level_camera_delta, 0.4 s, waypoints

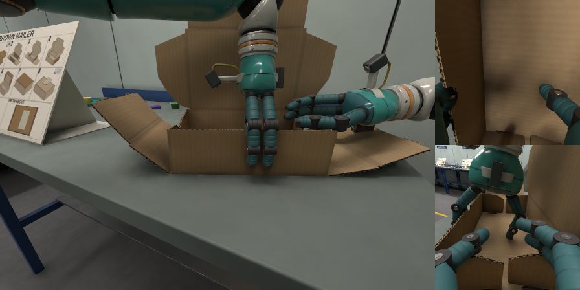R 148 73 325, -99 15 6, 5 -11 99, 40, tips 0 -32 146, 12 19 147, -12 30 148. L 64 124 290, 1 98 -17, 3 17 98, 86, tips 0 50 145, 12 -53 146, -12 -54 147. Base. Head 4 22. Camera 152, 0 37 93, 100 0 0

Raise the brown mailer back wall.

R500518501496499501471t500513500i500499500m500488500 L499513500495500500511t500511501i500500500m500500500 B500500500 E500499
